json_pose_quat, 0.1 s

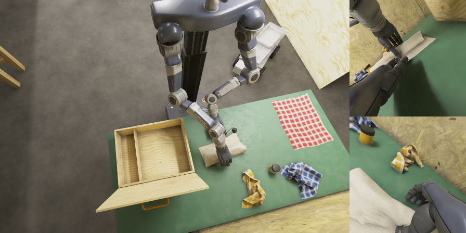R 626 8 872, 5 11 -99, 99 14 7, 62, tips 15 8 124, 21 85 125, 4 85 125, -13 85 121, -28 88 109. L 440 5 824, 31 4 -95, -95 -3 -31, 30, tips 55 -103 75, 27 -143 97, 4 -153 102, -18 -145 97, -40 -123 85. Base. Camera 774 -347 2060, -38 9 -92, 23 97 0
{"right": {"position": [0.626, 0.008, 0.872], "rotation": [0.017, -0.652, -0.755, -0.061], "gripper": 0.062, "thumb": [0.015, 0.008, 0.124], "index": [0.021, 0.085, 0.125], "middle": [0.004, 0.085, 0.125], "ring": [-0.013, 0.085, 0.121], "little": [-0.028, 0.088, 0.109]}, "left": {"position": [0.440, 0.005, 0.824], "rotation": [0.123, -0.710, 0.686, -0.096], "gripper": 0.030, "thumb": [0.055, -0.103, 0.075], "index": [0.027, -0.143, 0.097], "middle": [0.004, -0.153, 0.102], "ring": [-0.018, -0.145, 0.097], "little": [-0.040, -0.123, 0.085]}, "base": [0.000, 0.000, 0.000]}

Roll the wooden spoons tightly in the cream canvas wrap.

{"right": {"position": [0.628, 0.007, 0.871], "rotation": [0.026, -0.653, -0.755, -0.049], "gripper": 0.061}, "left": {"position": [0.445, -0.006, 0.821], "rotation": [0.127, -0.719, 0.676, -0.099], "index": [0.027, -0.144, 0.097], "little": [-0.040, -0.122, 0.085]}}
